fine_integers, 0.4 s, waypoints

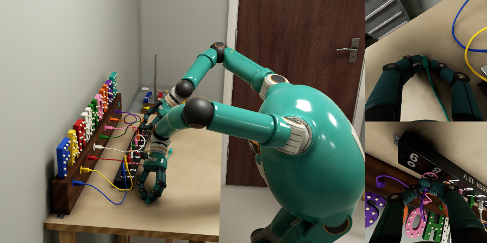R 615 -162 921, 70 8 -71, -44 83 -34, 0, tips 0 -9 145, 12 -5 141, -12 11 146. L 526 298 871, 11 70 -71, 86 -43 -29, 16, tips 0 17 146, 12 -16 147, -12 -16 147. Base. Camera 307 1719 1744, 7 -92 -39, -100 -9 3
61516,-16230,92112,-7175,22622,-1900,0,0,-945,14490,1151,-514,14075,-1152,1055,14616,52575,29785,87108,-21490,-11664,-6157,1590,0,1712,14571,1152,-1623,14679,-1151,-1554,14699,0,0,0

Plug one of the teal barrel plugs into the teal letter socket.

61896,-15995,91312,-7242,22657,-1998,0,0,1455,13191,1151,-1491,13388,-1152,-2242,12505,52557,29984,86908,-21509,-11627,-6074,114,0,958,14554,1152,-876,14679,-1152,-663,14702,8,-35,0
